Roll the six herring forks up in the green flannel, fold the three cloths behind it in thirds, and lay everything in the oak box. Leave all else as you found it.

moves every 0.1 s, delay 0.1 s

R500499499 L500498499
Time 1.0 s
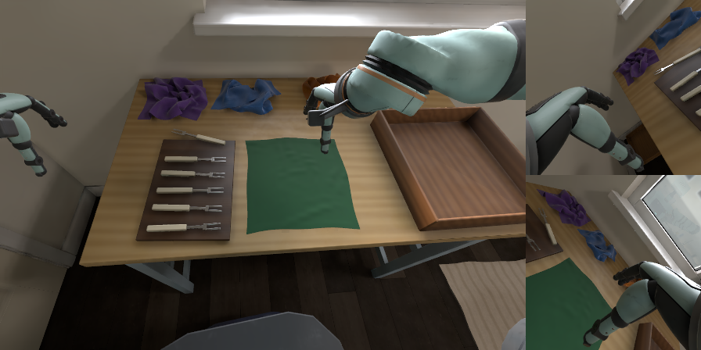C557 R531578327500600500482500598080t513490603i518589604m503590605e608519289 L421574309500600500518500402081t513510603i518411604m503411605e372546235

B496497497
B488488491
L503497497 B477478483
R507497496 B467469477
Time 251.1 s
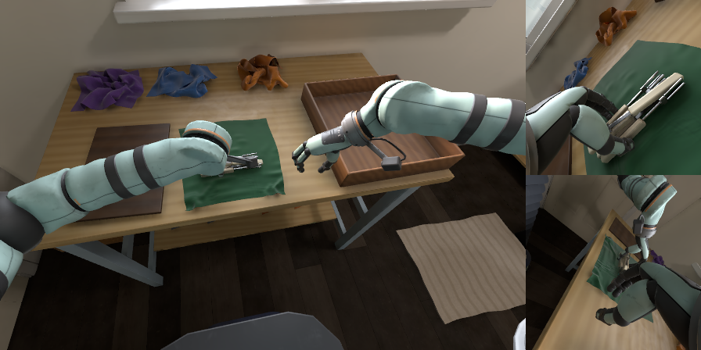C557 R533603321497600501400497508030t512518605i517560605m504561605e619547282 L481617332500600500519500402042t513490604i518435605m503436605e417578276

Lt500502500i500498500m500498500
Lt500504500i500496500m500496500
Lt500505500i500492500m500492500
Lt500503500
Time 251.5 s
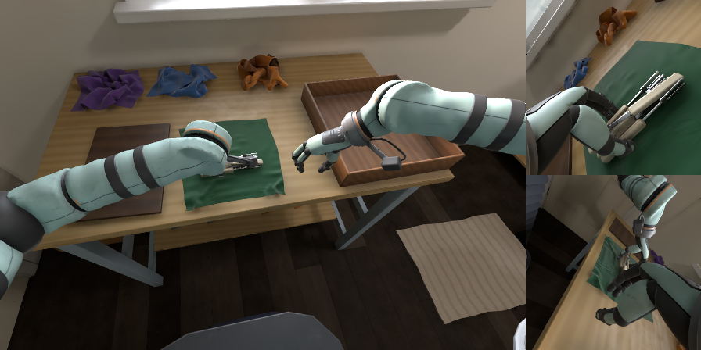C557 R533603321497600501400497508030t512518605i517560605m504561605e619547282 L481617332500600500519500402048t513493604i518432605m503433605e417578276

hold
hold
hold
L500496498
L500493498
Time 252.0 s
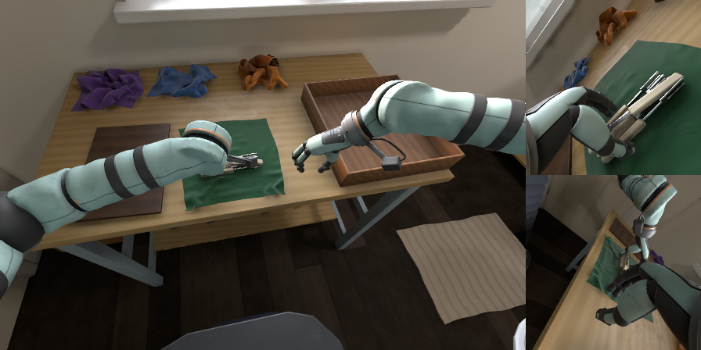C557 R533603321497600501400497508030t512518605i517560605m504561605e619547282 L481617332500600500519500402056t513495604i518427605m503427605e417578276

L499490499m501500500
R498499499 L499489499
L499489499
R498499498 L499489499
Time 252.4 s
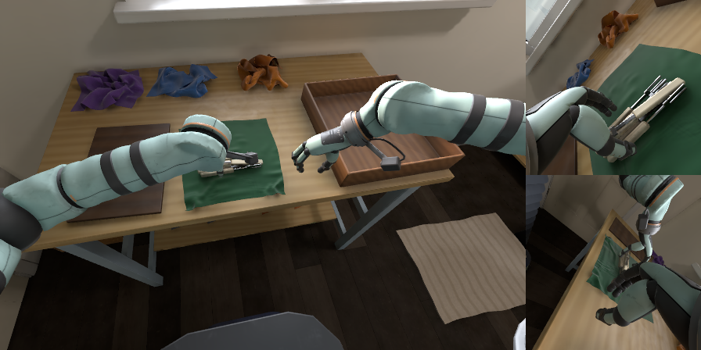C557 R533603321497600501400497508030t512518605i517560605m504561605e618547283 L481613332500600500519500402056t513495604i518426605m504427605e417577277

R497499498 L499490499
L499491499
R497499498 L499493499500501500500
R496499498 L499495498500502500500t500499500i500501500
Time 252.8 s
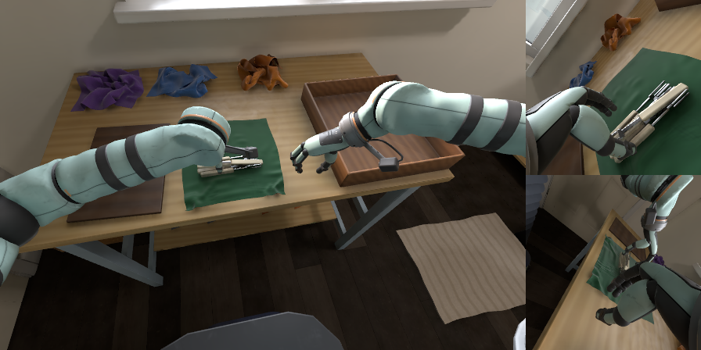C557 R532603321497600501400497508030t512518605i517560605m504561605e618547283 L480610332500600500519500402056t513495604i518426605m504427605e417575277

R496499498500499500500 L498495496500504500500m500501500
R495499498500498500500 L497495494501507500500t500497500i500502500m500502500
R494500497500497500500 L497496492501510500500t500495500i500503500
R494500497500497500500 L496496491500513500500t500498500m500502500
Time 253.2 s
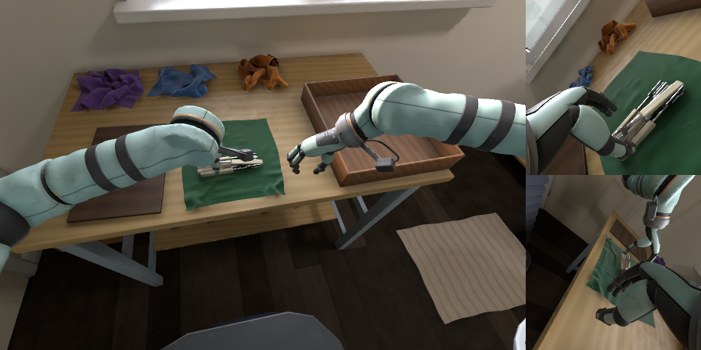C557 R530604320497600500400497506030t512518605i517560605m504561605e617548284 L480608331500600501510501401053t513494604i518428605m504428605e414574277

R494500497500497500500 L495496491500515500500t500497500i500502500
R493500496501497500500 L494496490500516500500t500493500i500505500m500503500
R492501496501497500500 L494496489500517499500t499500500i500501500m500501500
R492501497500496500500 L494497488500518499500t500496500i500503500m500502500
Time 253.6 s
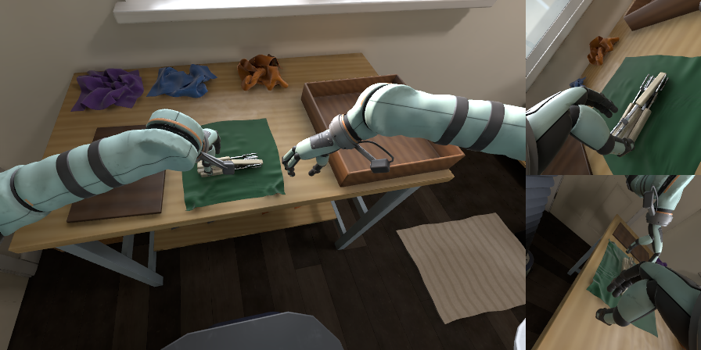C557 R528604319496600501400496501030t512518605i517560605m504561605e616549286 L478607327500600501487501401045t513489604i518432605m504430605e408574273

R493501497500496500500 L494497488501518500500t500499500i500502500m500502500
R493501496500496499500 L494498488501518500500i500502500m500501500
R493501496500497499500 L494498489500518500500t500494500i500504500m500502500
R492501496500497500500 L495498489500518499500t500497500m500505500
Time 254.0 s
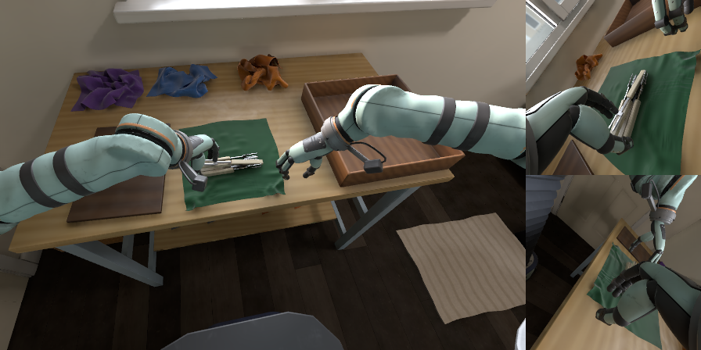C557 R525606318497600500400497495030t512518605i517560605m504561605e613551288 L475607322501600502460502408042t513487604i518434605m504431605e400573268

R493501497 L495498489500517499500i500502500m500502500
R494501497500498500500 L495498490500515500500t500494499i500505499m500503499
R494501497500498500500 L496499490500514500500t500499500i500501500m500503500
R494501497500498500500t501500500 L497500491500514500500t500497500i500502500m500502500
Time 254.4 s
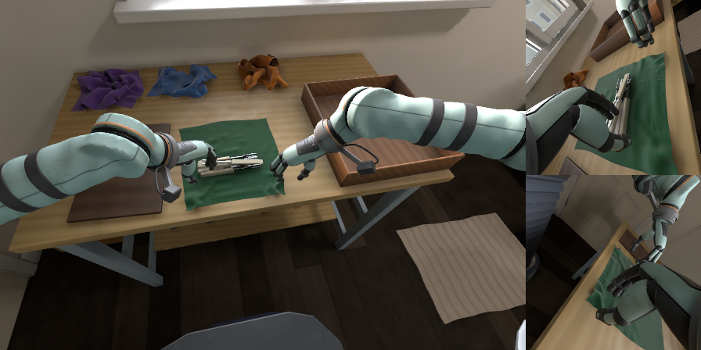C557 R522607317497600500400497492030t512518605i517560605m504561605e611553290 L473607318501600502439502421033t513482604i518438605m504435605e394572264

R494501497500498500500 L497501491500514500500t500501500
R494502496t500501500m500499500 L497501491500514500500t500499500i500501500
R494503496501499500500 L497501491500514500500t500494499i500504499m500502499
R494503497501498500500 L497502490500514500500t500501500i500499500m500501500
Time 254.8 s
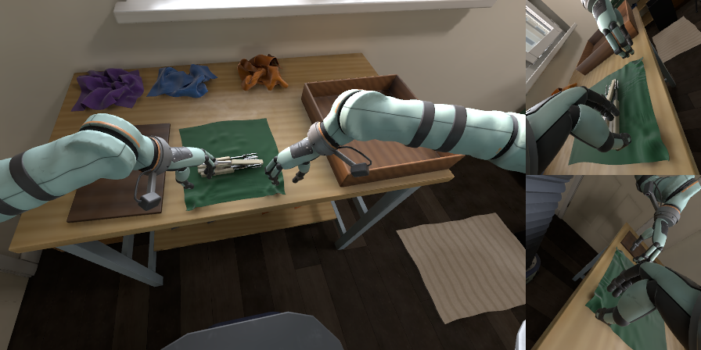C557 R519608316497600500401497490029t513518605i517560605m504560605e610555291 L472608314502600502423502436031t513482604i518439605m504437605e391571261

R494503497500498500500 L497503490500514499500t500497500i500502500m500501500
R494502497i500499500 L497504490500514499500t500502501i500500501m500501501
R495502497500499500500 L497504491500514500500t500499500m499500500
R495503496t500501500m500499500 L497504491500514500500t500495499i500503499m500502499
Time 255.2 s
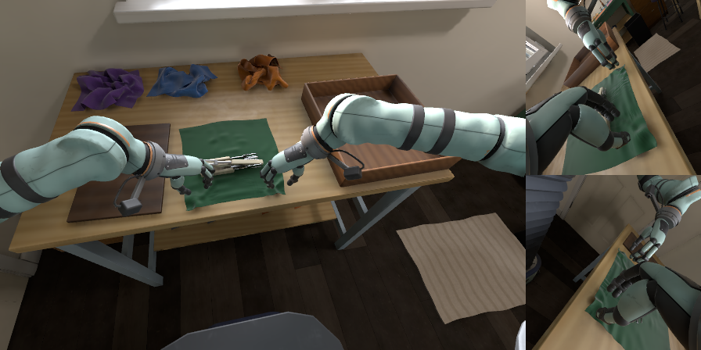C557 R517610315497600500401497487028t512519605i517560605m504560605e608556293 L471610310503600501411503454028t513480604i518440605m504438605e389571258

R494504496500499500500 L498505490500514500500t500499500i500501500m500501500
R494503497t500502500 L498505490500514500500t500501500m500502500
R496502498t500501500 L498503492500511500500t500499500i500501500m500500501
R497501498 L499502494500508500500t500502500i500500501m500502500
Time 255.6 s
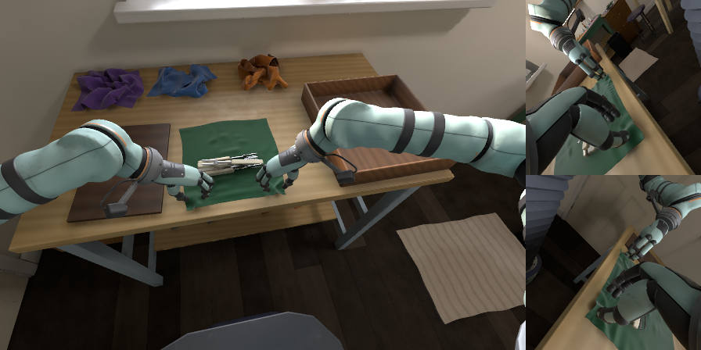C557 R514612314497600500401497486026t513520605i517559605m504559605e606558294 L470612307503600501404504473026t513479604i518441605m504439605e388572257

R498500498 Li500499500
Li500499500
hold
R500499499500499500500
hold
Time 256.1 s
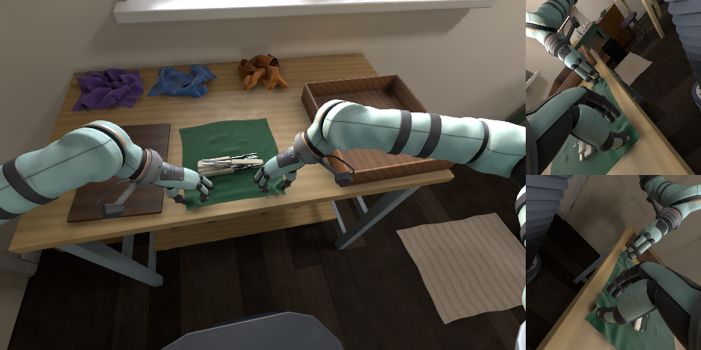C557 R514613314497600500401497486026t513520605i517559605m504559605e605559294 L470613306503600501402503478026t513480604i518441605m504441605e388572257

hold
L500499499
R501500499 L500501498
R501503499 L501503498
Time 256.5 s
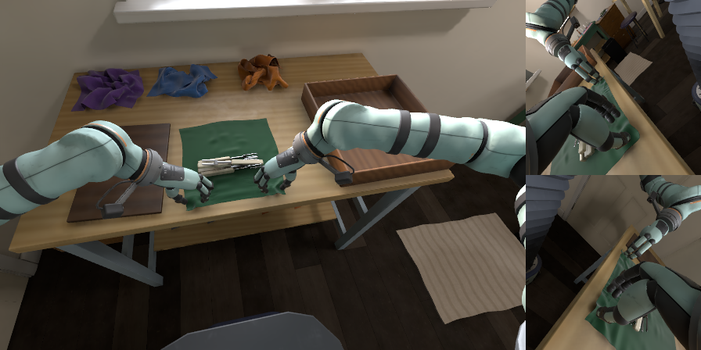C557 R514613314497600500401497485026t513520605i517559605m504559605e605559294 L470613306503600501403503478026t513480604i518441605m504441605e388573257

R501504499 L501504497
R501504499 L501504497
R501503499 L501503498
R500503499 L500503499
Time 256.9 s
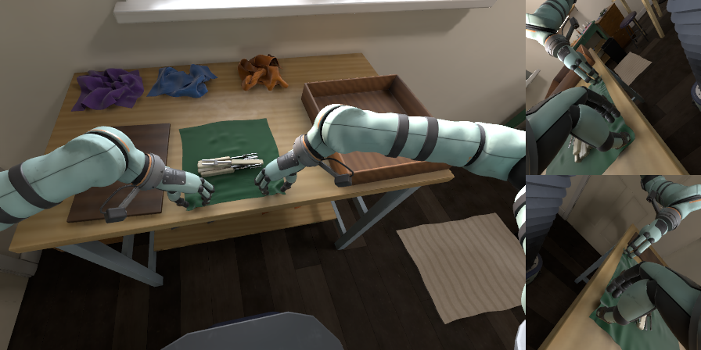C557 R514615314497600500401497485026t513520605i517559605m504559605e605560294 L470615305503600501403504478026t513480604i518441605m504441605e389574256

R500503499 L500502499
R500502499 L500502499
R500501499 L500502499
R500502499 L500502499
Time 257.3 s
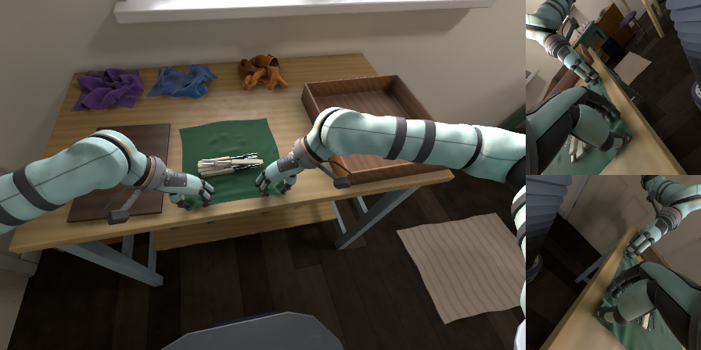C557 R514617314497600500401497485026t513520605i517559605m504559605e605561294 L470617305503600501403503478026t513480604i518441605m504441605e389575256

R500502499 L500501499
R500501499 L500501499
R500499499 L500499499
hold
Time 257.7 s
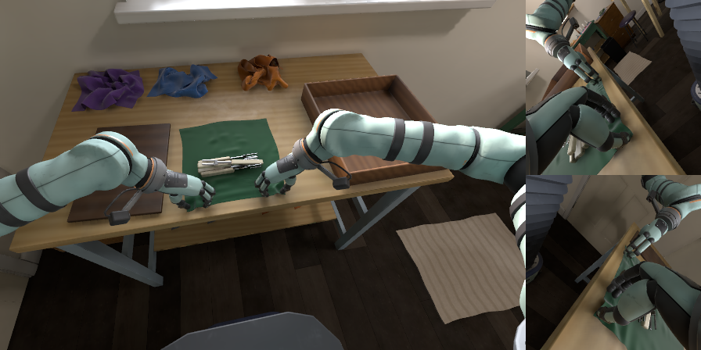C557 R514618314497600500401497485026t512520605i517559605m504559605e605562294 L470618305503600501403503478026t512480604i518441605m504441605e389576256

Lt500500501
hold
Rt501499499
L500499499
hold
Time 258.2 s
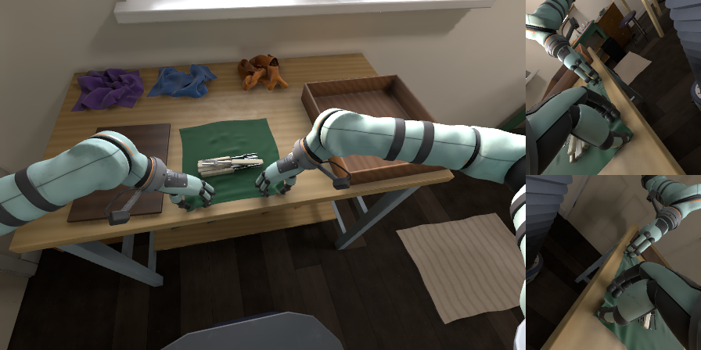C557 R514618314497600500401497485026t513520604i517559605m504559605e605562294 L470618305503600501403503478026t513480605i518441605m504441605e389575256

R500500499 L500500499500501500500
R500501499t500501500i500499500m500499500 L500501499t500501500
R500502499t500506499i500496499m500497499
Rt501511499i500493499m500496499
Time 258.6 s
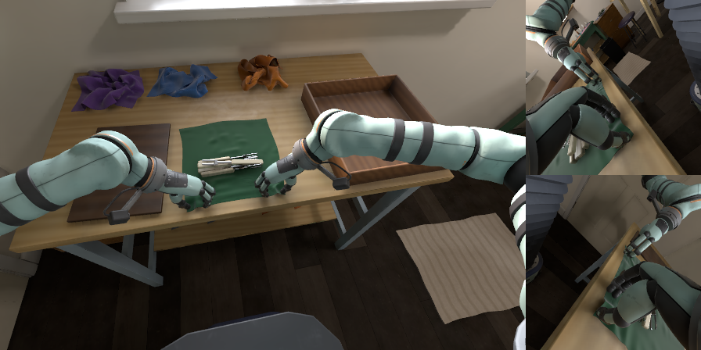C557 R514618314497600500401497485026t513520604i517559605m504558605e605562294 L470618305503600501402503479026t512480605i518441605m504441605e389575256

Rt501511498
Rm500497499 L500502500
Rt500502500m500498500
Rt500498501i500501500
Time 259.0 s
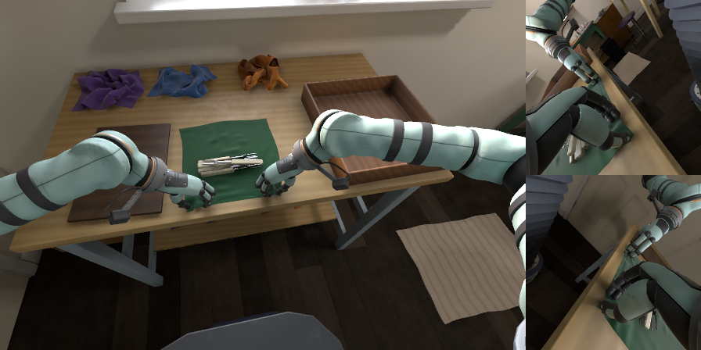C557 R514618314497600500401497485010t514530602i517552604m504555604e605562294 L470618305503600501402503479026t513480605i518441605m504441605e389575257

Rt499496502 Lt500501500
Ri500502501
R500501499 Lt500499500i500501500
R499502499t499494502i500502501m500501501 L501501499t500494499i500504499m500502500
Rt499496502 L502501500t501489497i500507498m500503499
R499502500t500501500i500499500m500499500 Lt501487497i500507498m500504499
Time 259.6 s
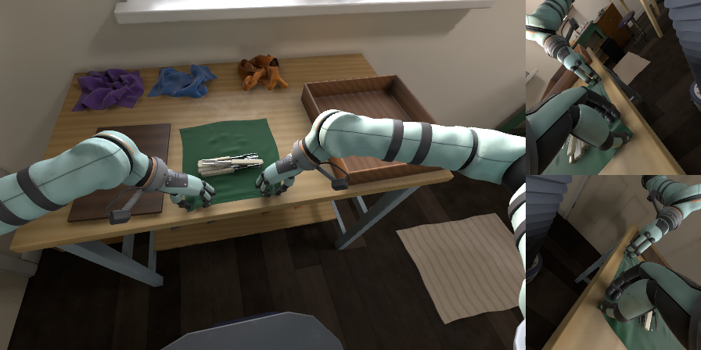C557 R514618314497600500401497485012t513529603i517554605m504554605e604562294 L471618305503600501402503479023t512478604i518443605m504442605e389575257

R498502500t500505499i500496499m500498499 L502501500i500505499
R498502499t500509497i500493498m500496499 L503500500i500503500
R498501498 L503500500t500497500i500502500m500502500
R498501498 L502501499t500498500i500502500
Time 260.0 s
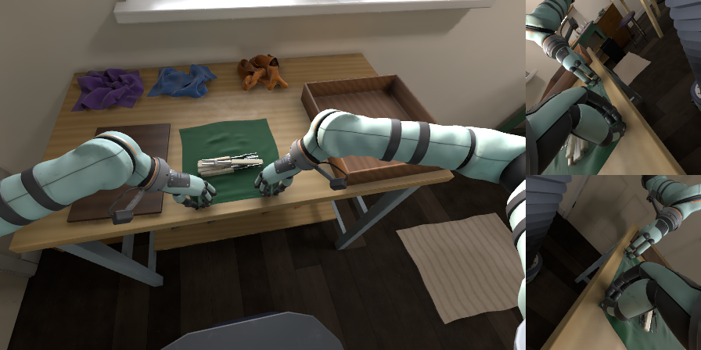C557 R513618314497600500401497485004t513534602i517549604m504551604e604562294 L471618305503600500402503479006t513467602i518450603m504446604e390576257

R498500499i500498500m500499500 L502501499t500497500i500502500m500501501
R498501499t501503500 L502501499i500502500m500502501
Ri500498500 L502502500t500497500i500502500
Rt501504499m500499500 Lt500497499i500502500m500502500
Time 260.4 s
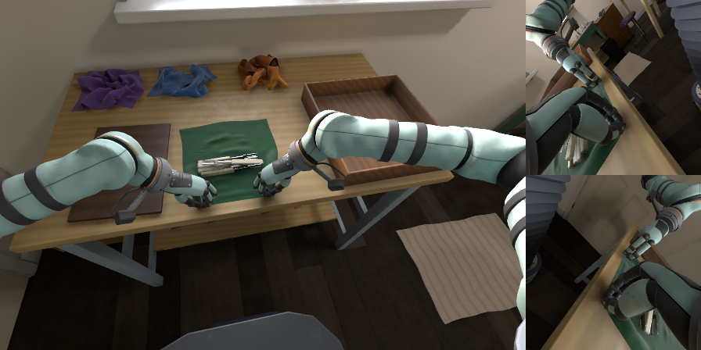C557 R512618314497600500401497485000t513535602i517547603m504549603e603563295 L472618305503600501402504479001t513465602i518453603m504449603e390576257

R499502499i500497499 Lt500496499i500502500
Rt501504498 Li500503499m500501500
Rm500499500
Rt501505499 Lm500501500
hold
R501501499
R500499499m500499500 L499499500
R500496500 L499496501
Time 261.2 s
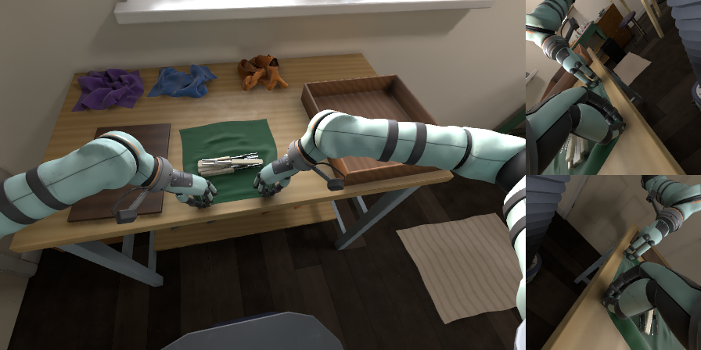C557 R512618314497600500401497485000t513536602i517548604m504548604e603563295 L473618306504600501402504479000t513465602i518453603m504451604e391576258

R500492501i500496499 L499492503
R500488501t501505498m500498500 L499489504t501496499m500501500
R499488501499500500500 L499488504499500500500m500501500
R499489503498500500500 L499489504497500500500i499504499
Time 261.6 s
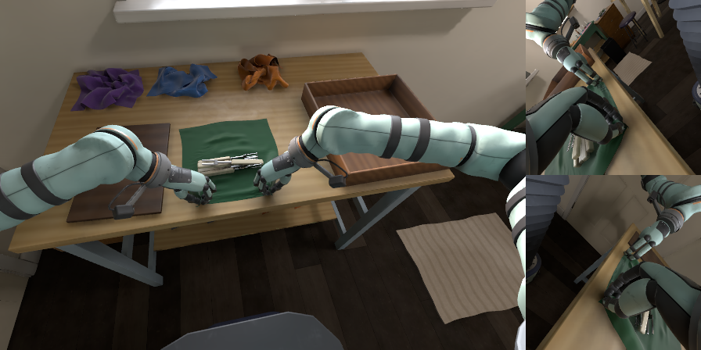C557 R512616314497600500401497485000t513536602i518548604m504548604e603561295 L472616307503600500402503479000t513464602i518453604m504451604e391574258

R500490505495500499500i499495499 L499490506495500499500t500496498m500501500
R499490507492500499500 L498490507493500498500
R498490508491500499500 L498489508492500498500m500501500
R499490508491500499500t501506498m500498500 L498490508491500498500t501495499m500501500
